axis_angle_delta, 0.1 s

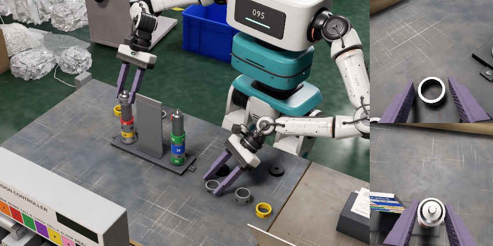R 550 -226 200, 50 8 -86, 16 -99 0, 46. L 514 145 21, 66 -26 -70, -36 -93 0, 62. Base. Camera 1425 889 1187, -57 -54 -62, -69 72 1

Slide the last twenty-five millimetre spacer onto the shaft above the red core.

right position: 0.0 0.0 -4.2; rotation: 0.37 -0.92 -0.17 0.1; gripper: 4.0
left position: 0.0 0.0 0.0; gripper: 5.7
